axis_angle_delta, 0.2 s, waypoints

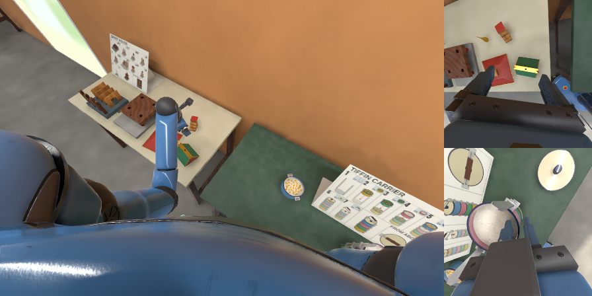R 112 -616 152, 9 -28 -96, -99 -16 -4, 26. L 546 301 294, 35 7 -93, -64 -72 -29, 94. Base. Camera 95 13 965, 48 10 -87, 20 -98 0

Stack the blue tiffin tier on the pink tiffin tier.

right position: 0.2 0.0 2.3
left position: 0.0 0.0 0.0
base: 0.0 0.0 0.0
